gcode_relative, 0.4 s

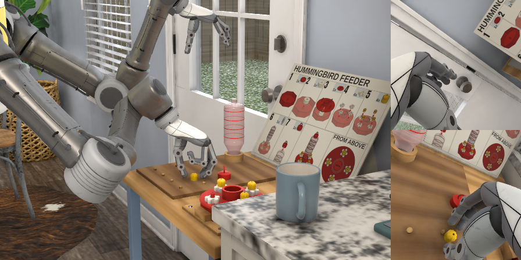R 579 -129 31, 0 0 -100, 97 -24 0, 29, tips 15 27 134, 26 73 135, 7 73 135, -11 44 71. L 698 213 312, 18 26 -95, -98 3 -18, 104, tips 9 10 133, 25 -112 135, 6 -113 135, -11 -113 131. Base. Camera 280 -1519 508, 21 95 -25, 98 -22 -1

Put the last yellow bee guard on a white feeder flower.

T1 G91 G1 X0.1 Y0.0 Z-3.3 A0.0 B0.0 C0.0 S18.3
T1 M100 (thumb) -0.4 2.9 -0.1
T1 M100 (index) 0.1 -6.4 0.1
T1 M100 (middle) 0.0 -6.7 0.1
